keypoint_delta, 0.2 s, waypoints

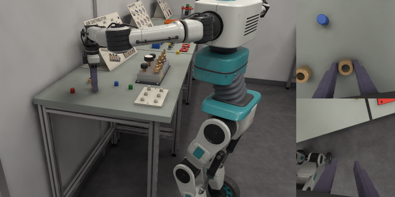R 377 362 1688, 0 100 0, 63 0 78, 40. L -242 512 1186, 0 100 0, 29 0 -96, 38. Base. Camera 1390, 1 43 90, 100 -2 0

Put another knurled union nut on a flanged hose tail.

L500500500495500515505500484 B500500500
